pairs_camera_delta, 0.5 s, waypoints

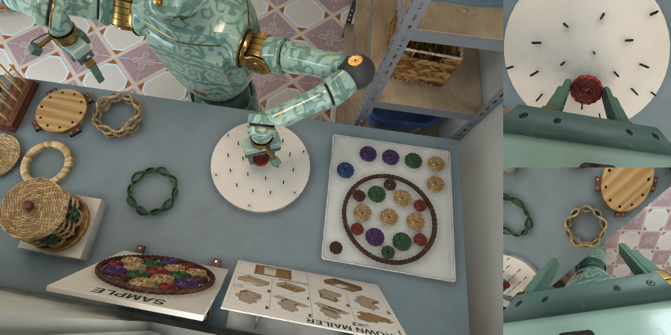R -487 -295 1074, 1 41 91, -75 -60 28, 110. L 30 -31 1182, 1 41 91, -97 23 -9, 56. Base. Camera 1140, -1 -40 -92

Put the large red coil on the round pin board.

L: position x=+0 y=+5 z=+11 grip=-7 | base forward=+0 left=+0 turn_left=+0.0
